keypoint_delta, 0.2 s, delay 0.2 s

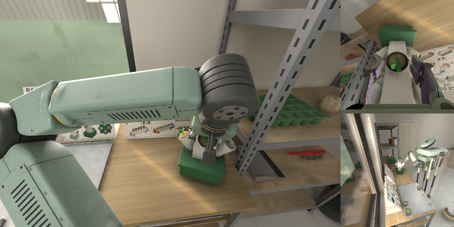R 111 296 287, 15 86 48, -96 0 30, 68. Base. Head -18 36. Camera 1364, 0 59 81, 100 0 0

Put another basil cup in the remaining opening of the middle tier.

R451482495495501507492501496 B500500500
